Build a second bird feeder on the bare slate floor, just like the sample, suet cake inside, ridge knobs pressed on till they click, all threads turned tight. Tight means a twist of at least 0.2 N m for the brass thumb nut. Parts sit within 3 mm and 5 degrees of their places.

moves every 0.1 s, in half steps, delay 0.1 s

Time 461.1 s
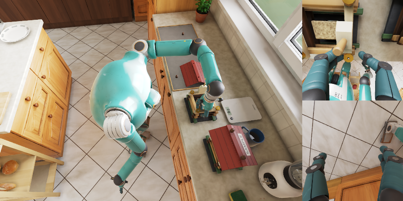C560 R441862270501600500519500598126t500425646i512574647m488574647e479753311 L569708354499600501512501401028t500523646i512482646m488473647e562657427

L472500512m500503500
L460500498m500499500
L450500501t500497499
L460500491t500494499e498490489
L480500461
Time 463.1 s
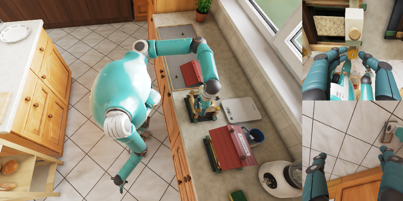C560 R442862270501600500519500598126t500425646i512574647m488574647e479753311 L565708355500600500512500401026t500523646i512479647m488479646e562656429

L502502499512418505500
L500500500506410503500
L499500503503410501500
L502500503502410499500
L500500500502434499500
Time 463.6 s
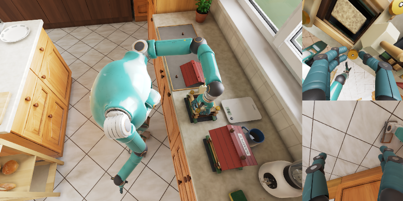C560 R442862270501600500519500598126t500425646i512574647m488574647e479753311 L565709355494600505574507433027t500523646i512479647m488479646e561654427

L500500500500470500500
hold
hold
Li500505500m500504501
hold
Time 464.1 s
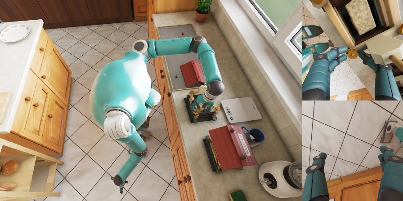C560 R442862270501600500519500598126t500425646i512574647m488574647e479753311 L565709355493600503590507458027t500523646i512479647m488479646e561653428

Li500505500m500504500
Li500506500m500506500
Li500505500m500506500
Li500506500m500501500
Lt500492498i500505498m500506498
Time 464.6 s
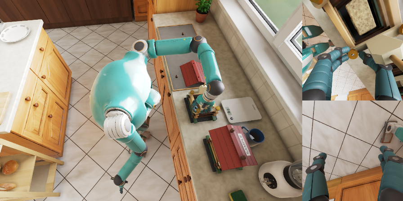C560 R441862270501600500519500598126t500425646i512574647m488574647e479753311 L565708355493600503590507458022t500524646i512486647m488484647e561653428

Lt500479492i500514493m500515493
Lt500469485i500522488m500523489
Lt500468483i500524488m500524488
L502500503502502499500t500468484i500524488m500523489
L503498505503514501500t500469484i500525488
L504498507501528502500m500521490
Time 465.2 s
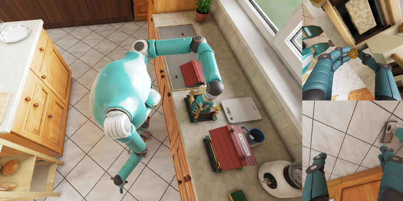C560 R441862270501600500519500598126t500425646i512574647m488574647e479753311 L565709355494600502590507456015t500520645i512487646m488488645e561653428

L503498505500534500500i500525487
L503498505500536500500
L503498505500536500500
L505498504502538499500
L504498502502538499500
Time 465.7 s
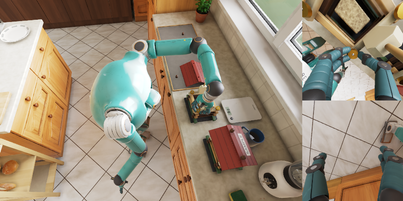C560 R442862270501600500519500598126t500425646i512574647m488574647e479753311 L565709355494600504573507432014t500519644i512488646m488488646e561654427

L504498502500538500500
L505498504499538498500
L504498502499538498500
L504498502500538500500
L504498502500538500500
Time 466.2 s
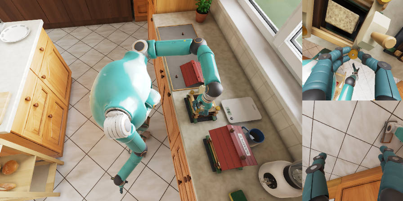C560 R442862270501600500519500598126t500425646i512574647m488574647e479753311 L565709355496600506546507412014t500519644i512488646m488488646e561655426

L504498502500538500500
L504498502500536500500
L504498502499522498500
hold
L504498502500504500500
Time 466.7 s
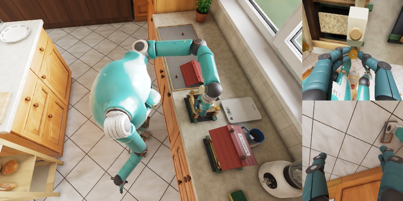C560 R442862270501600500519500598126t500425646i512574647m488574647e479753311 L565709355498600507520507402014t500519644i512488646m488488646e561656426

hold
hold
L504498502499516498500
L503498501499530498500
L503498501500536500500
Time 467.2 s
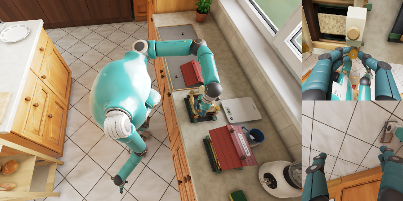C560 R441862270501600500519500598126t500425646i512574647m488574647e479753311 L565709355498600507515507401014t500519644i512488646m488488646e562656426

L503498501500536500500
L503498501500524500500
hold
hold
Lt500477490i500520491m500516493
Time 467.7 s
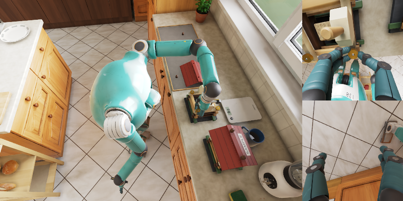C560 R442862270501600500519500598126t500425646i512574647m488574647e479753311 L565709355500600507494507400016t500521645i512487646m488488646e562656425

Lt500492497i500507497m500506498
Lt500501500i500499500m500499500
Lt500502500i500498500m500498500
Lt500503500i500497500m500497500
Lt500503500i500496500m500496500
Lt500507500i500490500m500489500
Lt500505500m500489500
Lt500501500m500493500
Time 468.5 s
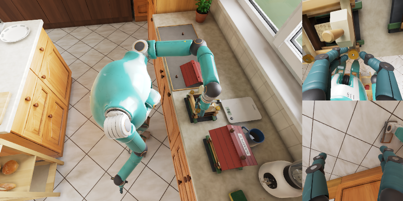C560 R442862270501600500519500598126t500425646i512574647m488574647e479753311 L566709355500600507493507401030t500527645i512479647m488479646e562656426

Li500497500
L500496500
L501476502
L502452508500502500500
L508432525500514500500e493460523
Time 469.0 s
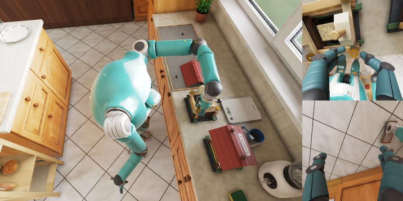C560 R442862270501600500519500598126t500425646i512574647m488574647e479753311 L566705356500600507492507401034t500527645i512475647m488475646e561655426

L514424547500526500500e488444542
L523422570497538499500e483442566
L530428587498548501500e479448579
L539442598500552500500e478462585
L546460603500552500500e480484586
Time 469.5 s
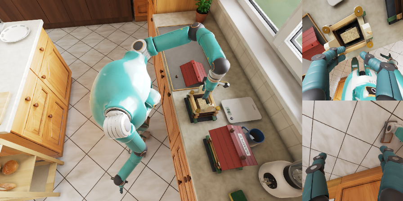C560 R441862270501600500519500598126t500425646i512574647m488574647e479753310 L572685373502600506461506408034t500527645i512475647m488475646e558642439

L548476606500552500500e475490589
L548494611500552500500e473498588
L540510611498552501500e471512589
L531526612498552501500e469526590
L513542610500552500500e461530592
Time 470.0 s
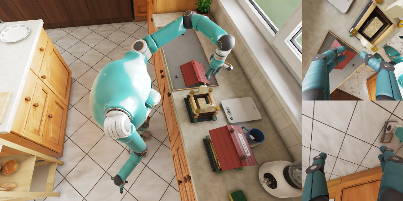C560 R442862270501600500519500598126t500425646i512574647m488574647e479753311 L584683402504600503423505437034t500527645i512475647m488475646e551640464

L493554606500552500500
L476564597500552500500
L470574587500550500500
L474580566500540500500
L482580545501528502500
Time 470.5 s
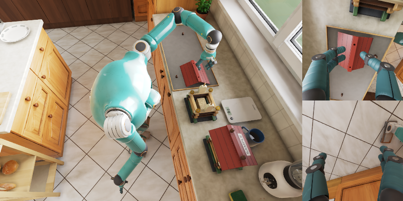C560 R442862270501600500519500598126t500425646i512574647m488574647e479753311 L581700428505600501402505479034t500527645i512475647m488475646e538649488

L492568521501516502500
L497550506
L500528500
hold
hold
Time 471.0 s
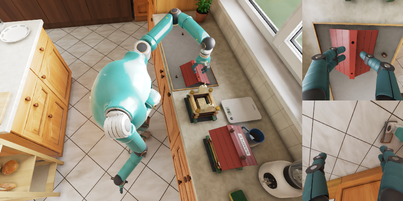C560 R442862270501600500519500598126t500425646i512574647m488574647e479753311 L579714433505600501401505489034t500527645i512475647m488475646e534654494

hold
L502516503500498500500
L503532505500496500500
L503536505500496500500
L501530502
L500526500
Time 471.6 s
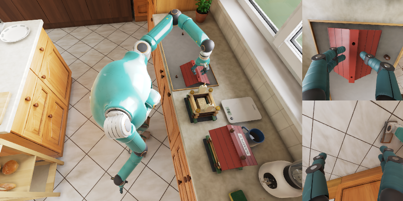C560 R442862270501600500519500598126t500425646i512574647m488574647e479753311 L580719433505600501401505487034t500527645i512475647m488475646e534656494

L500518500
L500510500
hold
hold
hold
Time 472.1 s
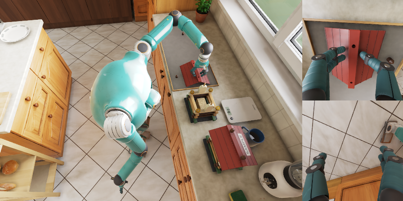C560 R442862270501600500519500598126t500425646i512574647m488574647e479753311 L580723433505600501401505487034t500527645i512475647m488475646e535658494

Lt500496500i500505500m500504500
hold
Li500505500m500504500
Lt500496500i500505500m500504500
Li500505500m500504500
Lt500496500i500505500m500504500
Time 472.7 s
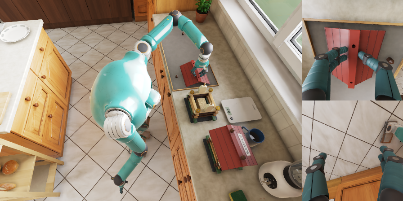C560 R442862270501600500519500598126t500425646i512574647m488574647e479753311 L580723433505600501401505487024t500522645i512481647m488480646e535658494

Lt500501500i500505500m500504500
Li500500499m500504500
Lt500496499i500504498m500502499
Lt500485495i500510496m500508497
Lt500476491i500517494m500515494
Lt500475488i500520492m500518492
L500490500t500476489
L500470500
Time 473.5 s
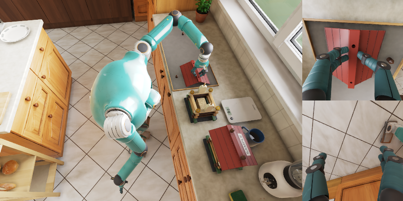C560 R442862270501600500519500598126t500425646i512574647m488574647e479753311 L580723433505600501401505487018t500519645i512484646m488484646e535658494

L500444500i500520492
L500422500
L502402499
L503386498
L508382486e514464476
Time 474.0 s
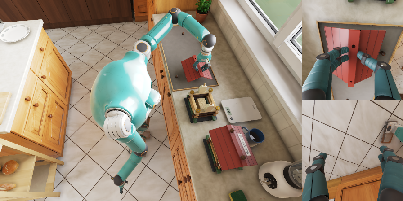C560 R442862270501600500519500598126t500425646i512574647m488574647e479753311 L580706433505600500401505487018t500519645i512484646m488484646e534653494

L519386466e532460456
L527404440
L533428414
L524450394
L501468383500502500500e542464413
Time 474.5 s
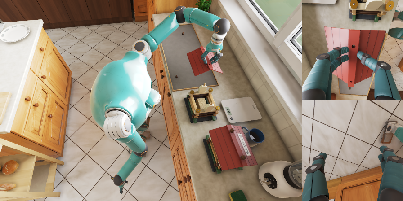C560 R441862270501600500519500598126t500425646i512574647m488574647e479753311 L585679421504600500401504487018t500519645i512484646m488484646e543644480

L481484381500502500500e530464417
L470498381e529476418
L469518388
L476528400
L486532420
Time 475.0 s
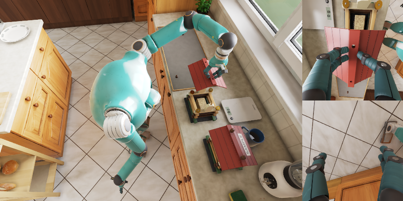C560 R441862270500600500519500598126t500425646i512574647m488574647e479753311 L580676389504600500401504487018t500519645i512484646m488484646e553638457

L491528441
L495518464
L498508485
hold
hold
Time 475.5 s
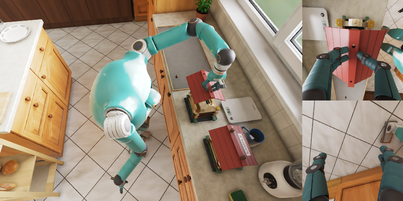C560 R442862270501600500519500598126t500425646i512574647m488574647e479753311 L578682375504600500401504487018t500519645i512484646m488484646e556640446

hold
L502500483
L505502465503500501500
L506504455504500500500
L505504453
